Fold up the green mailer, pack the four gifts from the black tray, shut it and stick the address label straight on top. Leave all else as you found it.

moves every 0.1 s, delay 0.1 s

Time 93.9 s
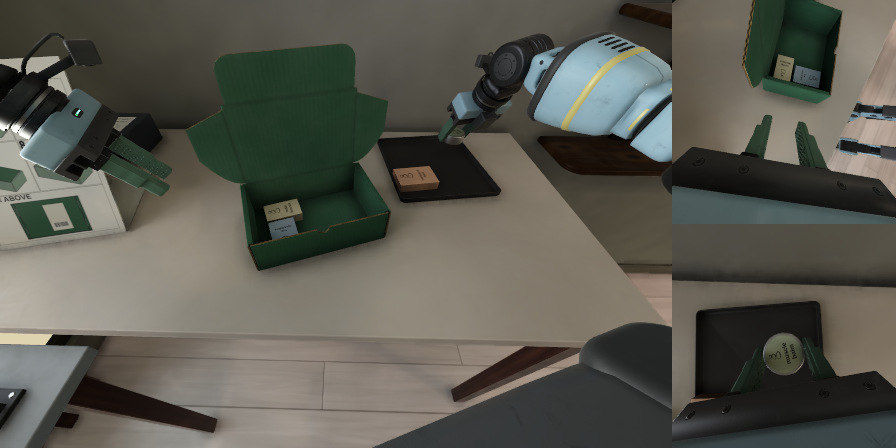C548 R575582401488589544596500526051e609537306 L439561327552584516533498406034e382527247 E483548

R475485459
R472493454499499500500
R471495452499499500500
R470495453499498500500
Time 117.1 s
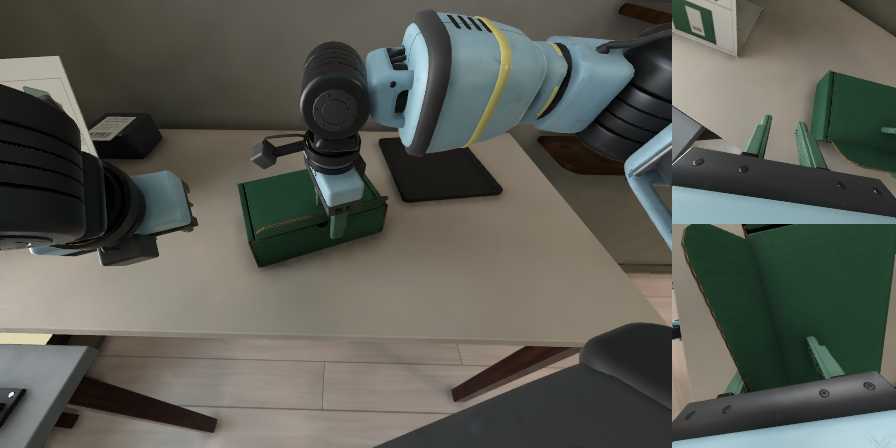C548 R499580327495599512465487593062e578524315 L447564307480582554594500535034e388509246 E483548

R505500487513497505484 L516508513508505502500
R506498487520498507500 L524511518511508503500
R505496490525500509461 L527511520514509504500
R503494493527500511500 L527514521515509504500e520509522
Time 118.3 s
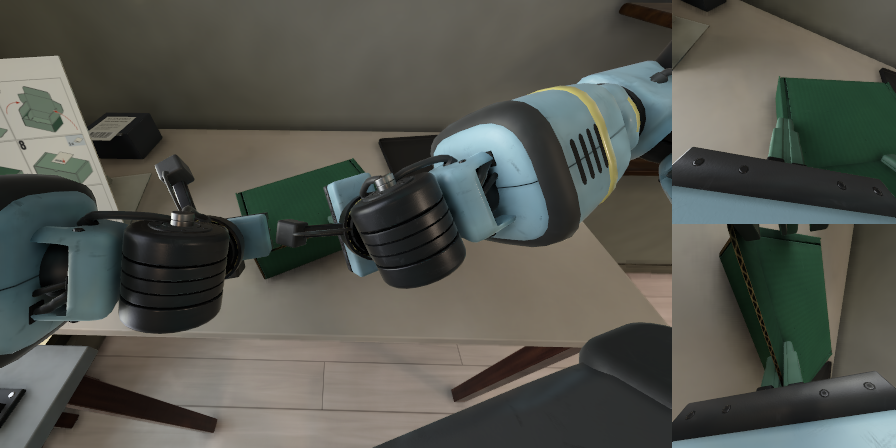C548 R502576321474570567471428563002e586524313 L465577320488563577598497518000e399519261 E483548

L499506499
L499506499502501503500
R499499500499500501500 L499505499503507499500e490501493
R500502501500499499500 L498505500503513494500
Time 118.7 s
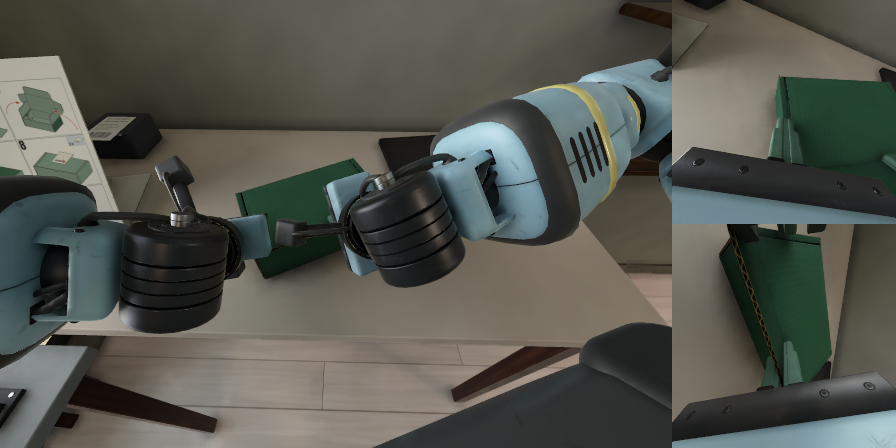C548 R502576321474570567471429564002e586523313 L465577320488563577598497518000e399520261 E483548

R500502501498499498500 L498505499504518490500
R500500501 L499504500503519488500
R500496501 L499504500502517489500
R500492502e497492498 L499504500502513491500
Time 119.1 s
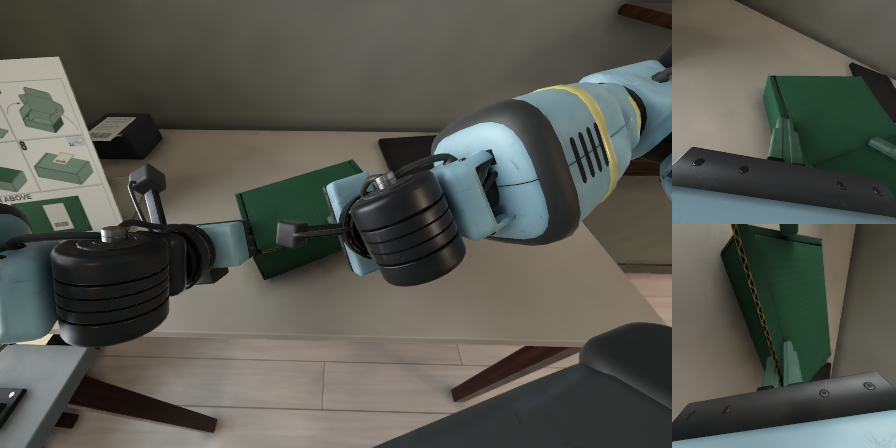C548 R502576321474570566469429563002e586523313 L464578320514559579598482496000e387524251 E483548

R499487503501501499500e498487498 L500503500501508495500
R498482504502501500500
R498478506504501500500
R497476508504501501500
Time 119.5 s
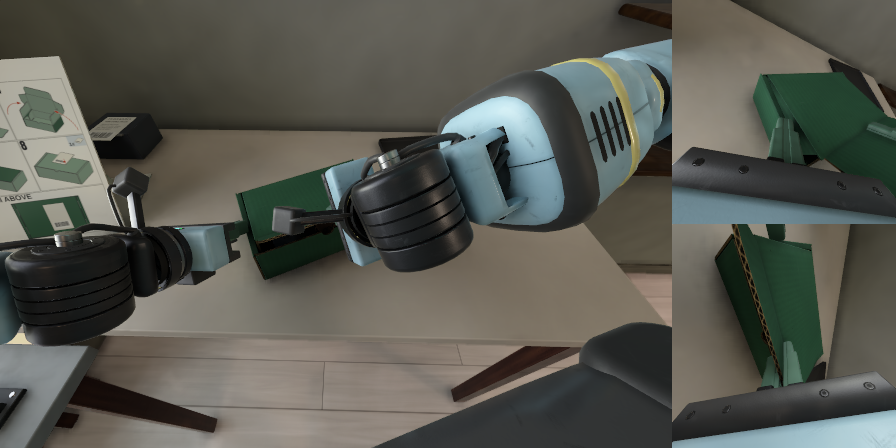C548 R501571322473570567470428563002e587519312 L464578320529555578595474483000e381528245 E483548

R495474511505501501500
R494474513505501501500
R493475515505501501500
R493476517505501501500
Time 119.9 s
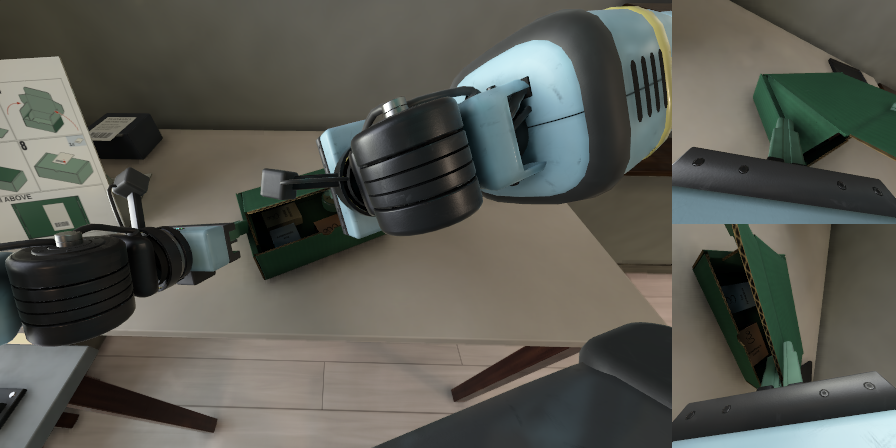C548 R499560326471565570472424559002e588515311 L464578320529555578595474483000e381528245 E483548

R493479518505501501500e497489497
R493482517506501501500
R494487514506501501500
R495490512505501501500
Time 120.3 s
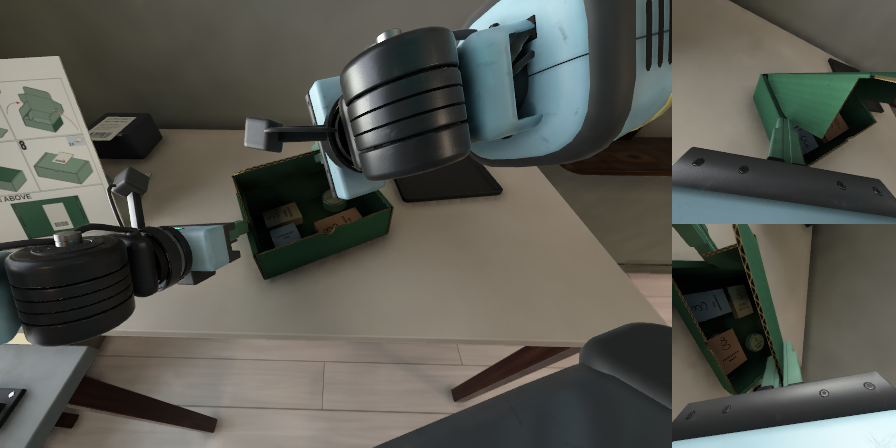C548 R496551333470560574474420554002e587512310 L465578320529555578595474483000e381528245 E483548

R497495507
R499498503502501500500
hold
hold
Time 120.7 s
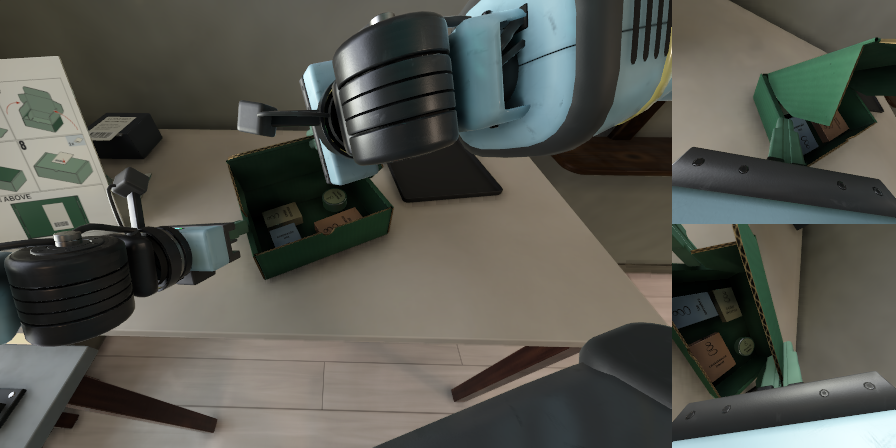C548 R495548336469556576475418551002e587512310 L465578320529555578595474483000e381528245 E483548

R500501503500502500500 L500498496
R500502506500504501500 L501494493499498501510
R501503507500505501500 L502493497499491505509e513488514
R501502506500505500500 L503494504500484509521e528483528
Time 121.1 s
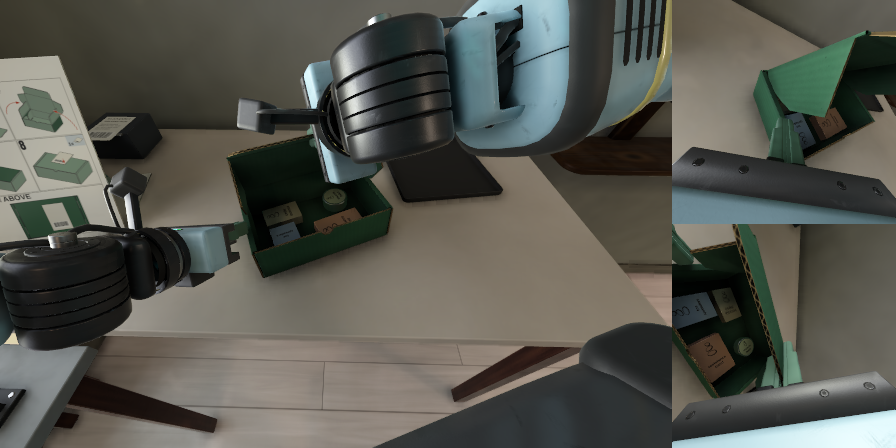C548 R495548337470556577478417552002e586512310 L465577318528556578595475484005e381527245 E483548

R501502506500505500500 L504494507501479512500e542484538
R501502506499504500500 L503494508501475514500e551485541
L503493507501476513500e552486536
R500501501500501500500 L503495504500480512500e547491528
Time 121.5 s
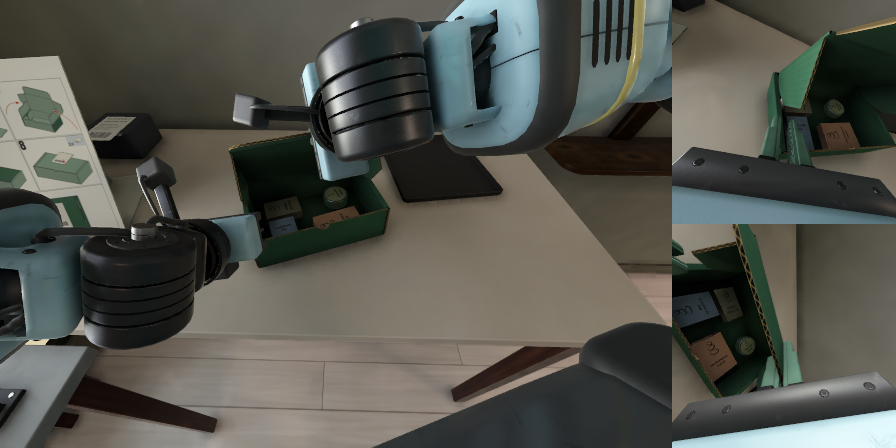C548 R495549340475557578482418554002e584512311 L466574321495557582599491512016e397520259 E483548

L502496502500488507500e528494515
hold
hold
hold
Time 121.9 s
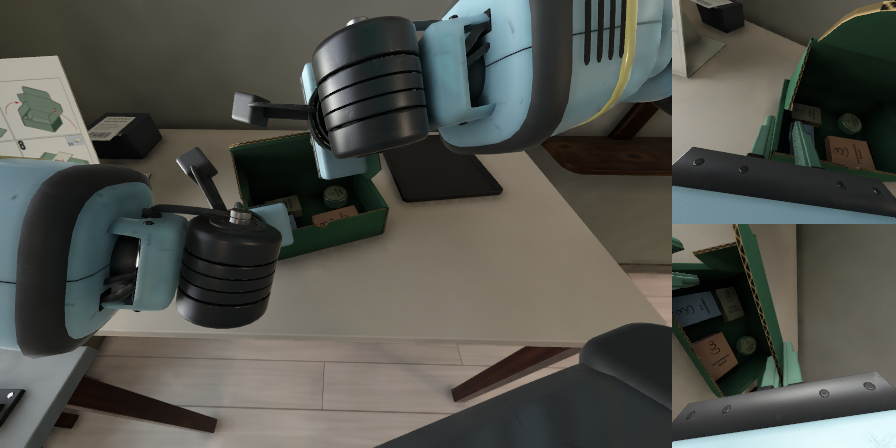C548 R495549340476558578483418555002e583512311 L467573322474555579595501531026e409517267 E483548

hold
hold
L500500500
hold
L500499499
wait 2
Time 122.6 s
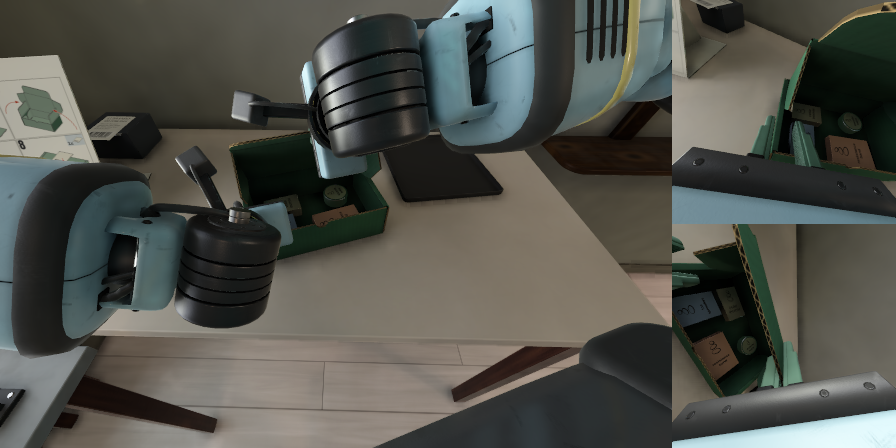C548 R495549340476558578482418555002e584512311 L467573322474555579595501531026e409517267 E483548

hold
L498497509507500503500
L495494517513500505488
L493494520515500505500
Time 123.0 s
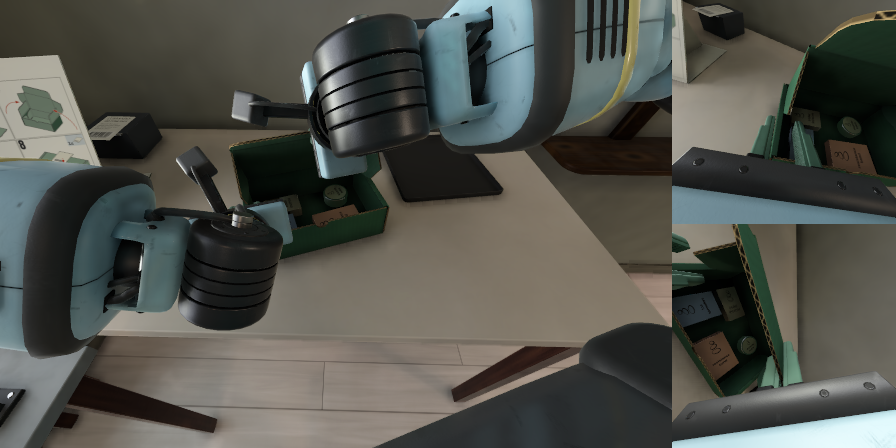C548 R495549340476557578482418555002e584512311 L466572324472549583595502531026e410517267 E483548

R500499500501500500514 L494494518514501505477
L496496511509501503500
hold
hold
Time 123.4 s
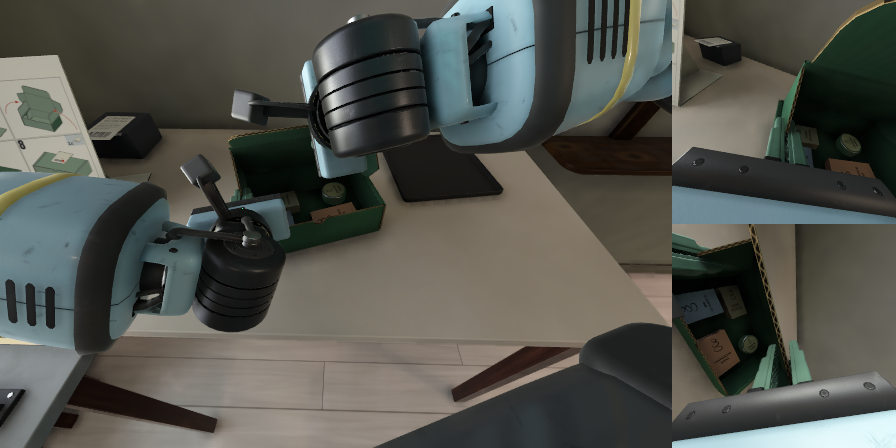C548 R495549340475557578483418554016e584512311 L464570330471533590595502530002e411519268 E483548

R501499498499500499500
R503493489492498498500
R506483478485497496500
R509473471482498494500
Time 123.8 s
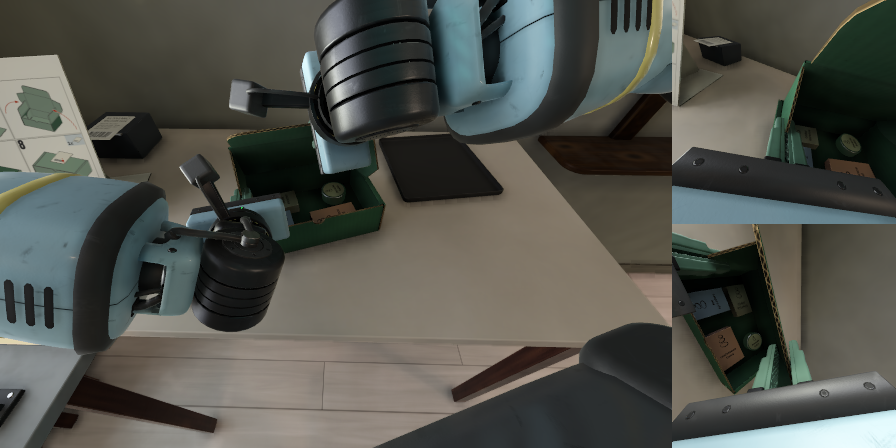C548 R496547337476564573480423560016e584511310 L464570330471534590595502530002e411519268 E483548

R509468472480499493504
R505466485477500492500
R500467501475500491540
R494477516477500492540
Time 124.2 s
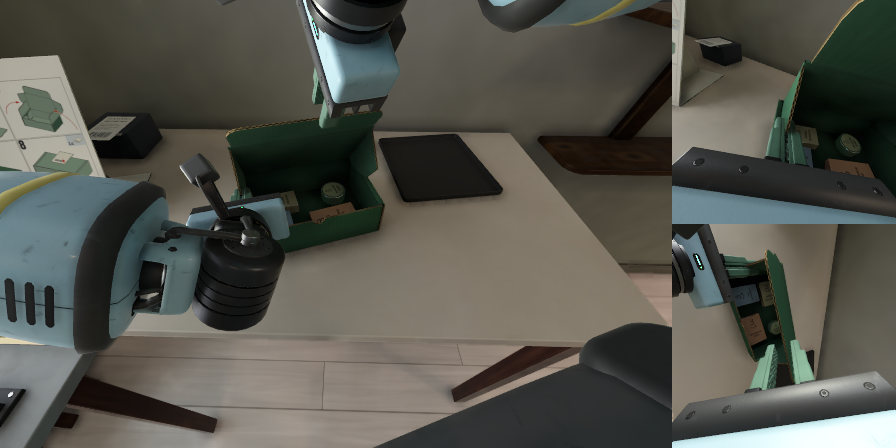C548 R499533328483585549472448580027e584503307 L464570330471534590595502530002e411519268 E483548

R491489525479500493500
R490497529480500493531
R491505527481500493500
R492513523482501493500
